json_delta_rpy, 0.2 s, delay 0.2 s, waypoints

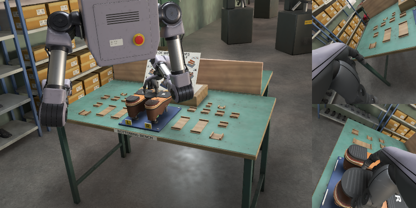R 361 -209 195, -9 14 -99, 89 46 -2, 44, tips 15 6 124, 24 86 125, 5 44 65, -12 41 59, -27 38 53. L 306 289 219, 16 0 -99, -97 18 -15, 52, tips 14 -1 124, 25 -92 126, 5 -44 74, -11 -40 66, -27 -38 59. Base. Camera -1207 227 837, 88 -26 -40, -31 -95 -7

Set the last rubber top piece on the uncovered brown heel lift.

{"right": {"position": {"x": 0.7, "y": 0.5, "z": 0.1}, "rotation": {"roll": 0.1, "pitch": 0.0, "yaw": 0.0}, "grip": 0.30, "thumb": {"thumb_x": 0.1, "thumb_y": 6.3, "thumb_z": 0.1}, "index": {"index_x": -0.9, "index_y": -6.2, "index_z": 0.0}, "middle": {"middle_x": 0.0, "middle_y": 0.0, "middle_z": -0.1}, "ring": {"ring_x": 0.1, "ring_y": 0.0, "ring_z": -0.1}, "little": {"little_x": 0.2, "little_y": 0.1, "little_z": -0.1}}, "left": {"position": {"x": -0.4, "y": 0.4, "z": -0.1}, "rotation": {"roll": 0.1, "pitch": 0.0, "yaw": 0.0}, "grip": 0.53, "thumb": {"thumb_x": 0.1, "thumb_y": 0.1, "thumb_z": 0.0}, "index": {"index_x": -0.4, "index_y": 0.7, "index_z": -0.1}, "middle": {"middle_x": 0.0, "middle_y": 0.0, "middle_z": -0.4}, "ring": {"ring_x": -0.1, "ring_y": 0.2, "ring_z": -0.2}, "little": {"little_x": -0.2, "little_y": 0.0, "little_z": -0.7}}}
